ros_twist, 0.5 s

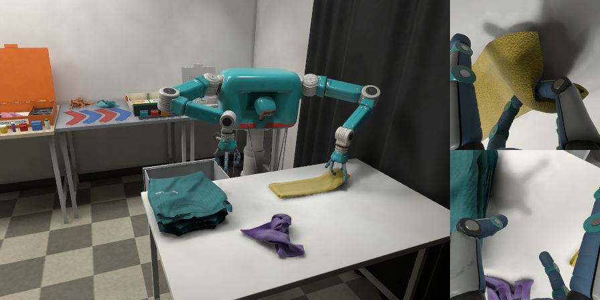R 384 -229 958, 0 1 -100, 21 98 1, 60, tips 0 -37 123, 96 0 109, 0 37 123, -96 0 108. L 353 347 859, 1 -5 -100, -19 98 -5, 4, tips 0 11 120, 82 0 119, 0 -6 118, -76 0 122. Base. Camera 1773 -472 1615, -91 15 -39, 15 99 3

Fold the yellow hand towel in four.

right_twist: {linear: {x: 0.000, y: 0.000, z: 0.000}, angular: {x: 0.00, y: 0.00, z: 0.00}}
right_gripper: {position: 0.060}
right_thumb: {thumb_x: 0.000, thumb_y: 0.000, thumb_z: 0.000}
right_index: {index_x: 0.000, index_y: 0.000, index_z: 0.000}
right_middle: {middle_x: 0.000, middle_y: 0.000, middle_z: 0.000}
right_ring: {ring_x: 0.000, ring_y: 0.000, ring_z: 0.000}
left_twist: {linear: {x: 0.010, y: -0.046, z: 0.072}, angular: {x: 0.10, y: 0.02, z: -0.01}}
left_gripper: {position: 0.000}
left_thumb: {thumb_x: 0.000, thumb_y: -0.002, thumb_z: -0.001}
left_index: {index_x: 0.000, index_y: 0.000, index_z: 0.000}
left_middle: {middle_x: 0.000, middle_y: 0.003, middle_z: -0.001}
left_ring: {ring_x: 0.000, ring_y: 0.000, ring_z: 0.000}
cmd_vel: {linear: {x: 0.000, y: 0.000}, angular: {z: 0.000}}
